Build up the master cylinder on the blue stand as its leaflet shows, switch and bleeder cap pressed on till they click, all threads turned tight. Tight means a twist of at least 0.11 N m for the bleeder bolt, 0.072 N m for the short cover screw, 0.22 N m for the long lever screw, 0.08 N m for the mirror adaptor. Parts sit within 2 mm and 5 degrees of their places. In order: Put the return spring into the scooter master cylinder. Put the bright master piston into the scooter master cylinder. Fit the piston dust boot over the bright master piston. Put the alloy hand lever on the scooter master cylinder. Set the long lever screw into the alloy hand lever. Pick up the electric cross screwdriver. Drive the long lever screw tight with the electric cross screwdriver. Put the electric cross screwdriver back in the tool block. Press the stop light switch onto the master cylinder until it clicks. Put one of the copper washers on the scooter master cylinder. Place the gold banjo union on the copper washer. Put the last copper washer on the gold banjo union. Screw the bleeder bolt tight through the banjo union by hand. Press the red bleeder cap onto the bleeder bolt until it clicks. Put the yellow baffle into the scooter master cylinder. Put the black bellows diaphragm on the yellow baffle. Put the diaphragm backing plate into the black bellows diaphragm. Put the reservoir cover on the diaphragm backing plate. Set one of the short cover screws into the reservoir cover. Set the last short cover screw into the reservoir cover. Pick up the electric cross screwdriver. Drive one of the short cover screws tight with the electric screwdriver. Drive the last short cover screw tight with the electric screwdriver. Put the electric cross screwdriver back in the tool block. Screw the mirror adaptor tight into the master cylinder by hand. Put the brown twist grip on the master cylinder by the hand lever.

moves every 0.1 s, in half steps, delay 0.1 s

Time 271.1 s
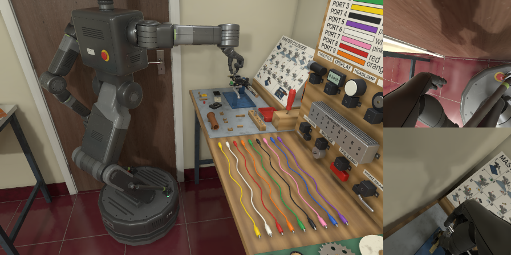C531 R562626617503600499588498548009t515530624i515563625m506544574r490541566l479540559e538556530 L349734571538583459570445455096t515512623i521394624m504394625r487393622l472396602e328612544

R511500459
R533500472
R540502496
R516500532
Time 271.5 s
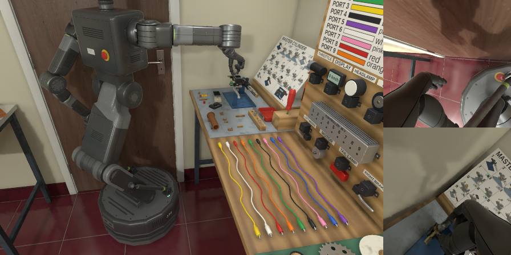C531 R565626612503600499588498548009t515530624i515564625m506544574r490541566l479540559e538556525 L349734571538583459570445455096t515512623i521394624m504394625r487393622l472396602e328612544

R489500546
R466500530e496496524
R462498504
R484498472
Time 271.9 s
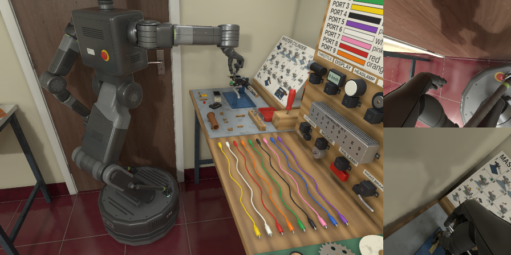C531 R562626617503600499588498548009t515530624i515563625m506544574r490541566l479540559e537555530 L349734571538583459570445455096t515512623i521394624m504394625r487393622l472396602e328612544

R511500459
R534502474
R540504496
R517500530
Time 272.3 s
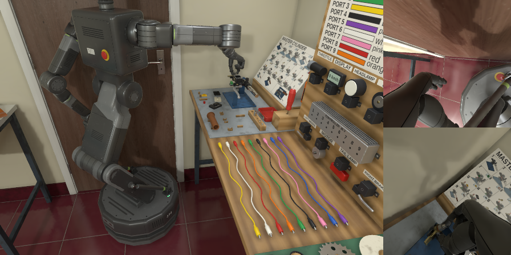C531 R566627613503600499588498548009t515530624i515564625m506544574r490541566l479540559e538556526 L349734570538583459570445454096t515512623i521394624m504394625r487393622l472396602e328612544

R489498546
R464498531
R461498506e501494497
R484500472e505492470
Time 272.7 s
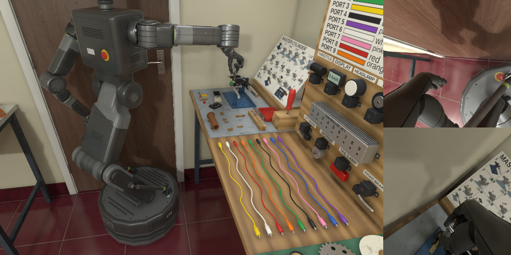C531 R562626617503600499588498548009t515530624i515563625m506544574r490541566l479540559e538556530 L349734571538583459570445455096t515512623i521394624m504394625r487393622l472396602e328612544

R513500458e505494462
R534500474e503496479
R540502496
R515502530
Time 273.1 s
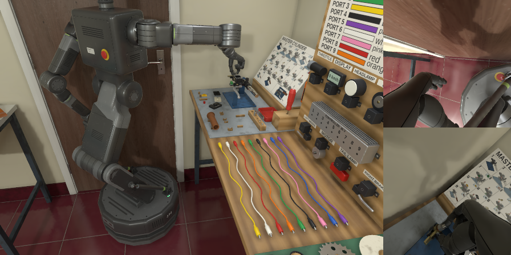C531 R565626612503600499588498548009t515530624i515564625m506544574r490541566l479540559e538555525 L349734570538583459570445455096t515512623i521394624m504394625r487393622l472396602e328612544

R489498546
R466500530
R462498504
R484500472
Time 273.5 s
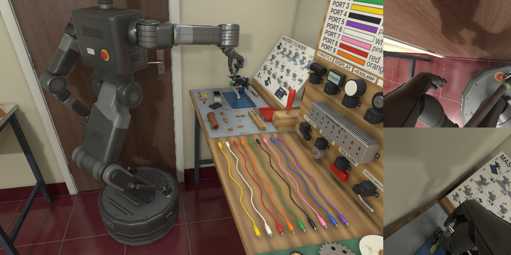C531 R562627617503600499588498548009t515530624i515563625m506544574r490541566l479540559e537556530 L349734570538583459570445455096t515512623i521394624m504394625r487393622l472396602e328612544

R511498459
R534500474
R540502496
R516500532
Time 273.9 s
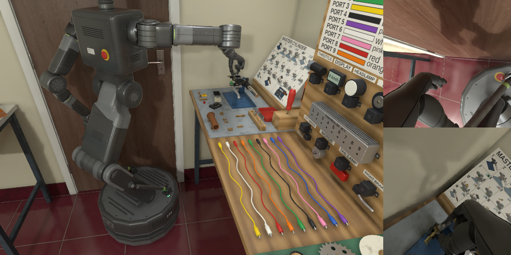C531 R566627613503600499588498548009t515530624i515564625m506544574r490541566l479540559e538556526 L349734570538583459570445454096t515512623i521394624m504394625r487393622l472396602e328612544

R489500546e494498541
R466498530e496494524
R462498504
R483500470
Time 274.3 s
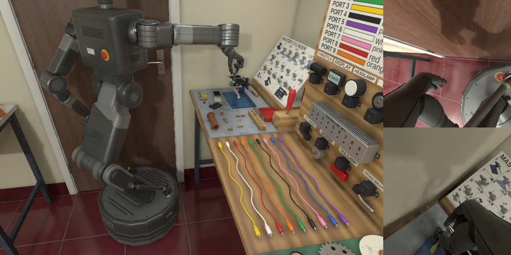C531 R562626617503600499588498548009t515530624i515563625m506544574r490541566l479540559e537555530 L349734571538583459570445455096t515512623i521394624m504394625r487393622l472396602e328612544

R511502459
R536500473
R542502495
R517500530
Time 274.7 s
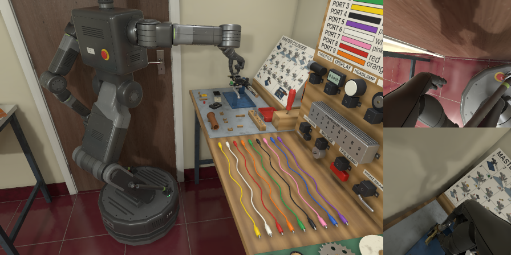C531 R565627612503600499588498548009t515530624i515564625m506544574r490541566l479540559e538555525 L349734571538583459570445455096t515512623i521394624m504394625r487393622l472396602e328612544

R490500547
R482498540
R490498525
Rt503504499
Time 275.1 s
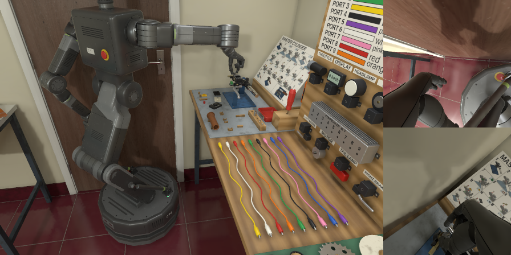C531 R564627619503600499588498548009t515529624i515563625m506544574r490541566l479540559e537556532 L349734570538583459570445455096t515512623i521394624m504394625r487393622l472396602e328612544

Rt501501500
hold
hold
R483500493e503492492
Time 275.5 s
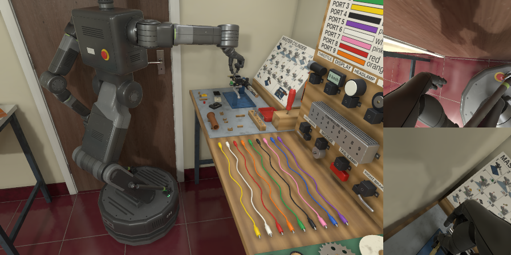C531 R565627619503600499588498548008t516530624i515563625m506544574r490541566l479540559e537556532 L349734570538583459570445454096t515512623i521394624m504394625r487393622l472396602e328612544

R470500481
R483500466
R509498460
R535500476t499500500
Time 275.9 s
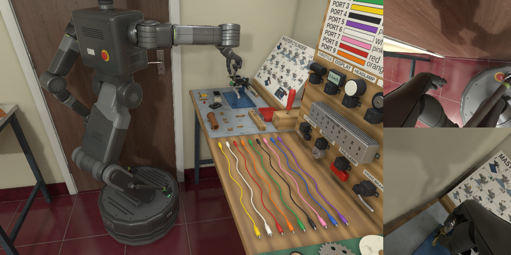C531 R562627614503600499587498549011t516530624i516568626m506544574r490541566l479540559e538555526 L349734571538583459570445455096t515512623i521394624m504394625r487393622l472396602e328612544

R539500498
R516498532
R489500546
R466502530
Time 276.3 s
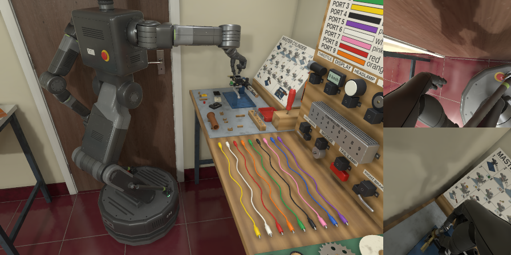C531 R566627616503600498588498548011t510527625i515563625m506544574r490541566l479540559e538556529 L349734570538583459570446454096t515512623i521394624m504394625r487393622l472396602e328612544

R462500504t505503500
R482500473e504490469
R511498459
R534500474
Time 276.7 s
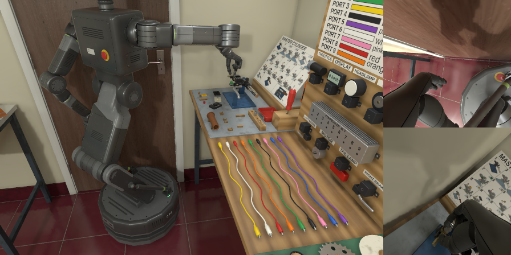C531 R562626615503600499587498549011t515530625i516568626m506544574r490541566l479540559e538555527 L348734571538583459570445455096t515512623i521394624m504394625r487393622l472396602e328612544

R540502496
R517500530
R489500546
R466500530
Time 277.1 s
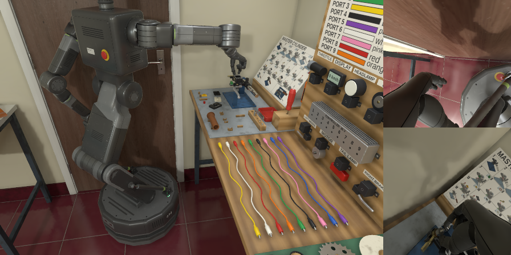C531 R566627616503600498588498548011t511527625i515563625m506544574r490541566l479540559e538556529 L349734570538583459570446454096t515512623i521394624m504394625r487393622l472396602e328612544

R462500505
R484500472
R511498459
R533500472e504492480
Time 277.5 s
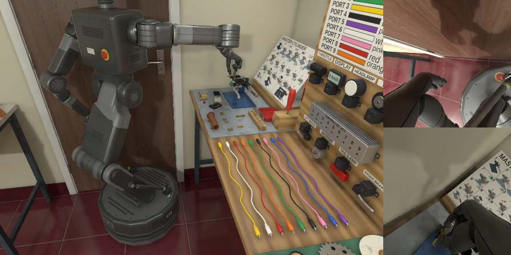C531 R562627615503600499587498549011t515530625i516567626m506544574r490541566l479540559e538556527 L349734571538583459570445455096t515512623i521394624m504394625r487393622l472396602e328612544

R540502496
R518498531
R489498546
R466500530
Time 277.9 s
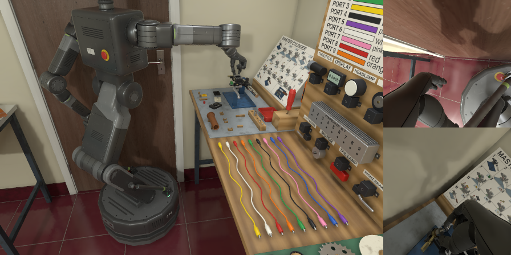C531 R567627615503600499588498548010t512528625i515563625m506544574r490541566l479540559e538555528 L349734570538583459570446454096t515512623i521394624m504394625r487393622l472396602e328612544

R462500504
R484500472
R511500459
R534500474
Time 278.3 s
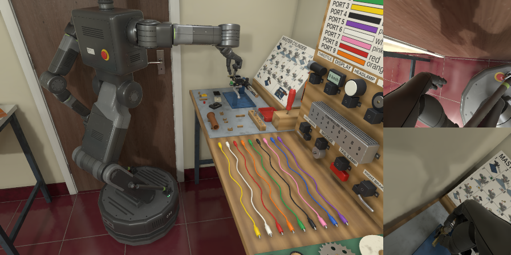C531 R561627615503600499587498549010t515530625i516566626m506544574r490541566l479540559e538556528 L349734571538583459570445455096t515512623i521394624m504394625r487393622l472396602e328612544

R540502496
R515498530
R489500546e494498546
R467500532
